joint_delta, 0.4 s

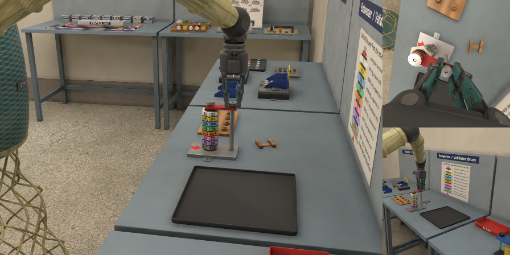R joints 123 7 45 81 134 63 140, 828 50 180, 0 0 -100, 100 -2 0, 22. Torso joints 659. Base. Camera 799 -1257 591, -7 93 -36, 100 7 -1

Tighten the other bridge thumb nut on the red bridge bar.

R500500499500501500505512 B500500500
